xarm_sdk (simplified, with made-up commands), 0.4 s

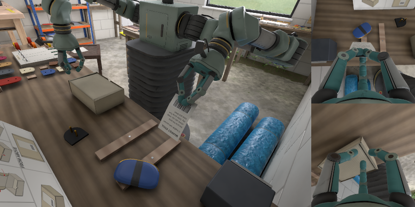R 552 -54 921, 3 0 -100, -84 -54 -3, 30, tips 0 -23 147, 20 12 147, -20 11 147. L 445 469 990, 67 -3 -74, 35 -87 35, 0, tips 0 6 146, 6 -3 146, -7 -5 146. Base. Camera 768 664 1242, -59 -55 -59, -71 70 6
right.set_servo_cartesian([551.6, -54.1, 921.1, -178.6, -0.9, -57.0])
right.set_gripper_position(180)
right.move_thumb(0.0, -23.1, 147.0)
right.move_index(20.2, 11.7, 146.6)
right.move_middle(-19.8, 11.4, 146.7)
left.set_servo_cartesian([444.7, 469.3, 989.7, 154.4, -35.1, 37.5])
left.set_gripper_position(0)
left.move_thumb(0.0, 6.0, 146.1)
left.move_index(6.2, -3.2, 145.8)
left.move_middle(-7.1, -5.1, 145.6)
base.move(0.0, 0.0, 0.0)

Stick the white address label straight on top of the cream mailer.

right.set_servo_cartesian([551.7, -54.2, 921.0, -178.6, -0.9, -57.0])
right.set_gripper_position(178)
right.move_thumb(0.0, -23.0, 147.0)
right.move_index(20.2, 11.7, 146.7)
right.move_middle(-19.8, 12.0, 146.6)
left.set_servo_cartesian([457.8, 357.8, 987.8, 154.3, -33.3, 38.4])
left.move_thumb(0.0, -3.0, 141.2)
left.move_index(-4.1, 2.8, 139.6)
left.move_middle(2.1, 1.1, 139.6)
base.move(0.2, 0.1, 0.0)
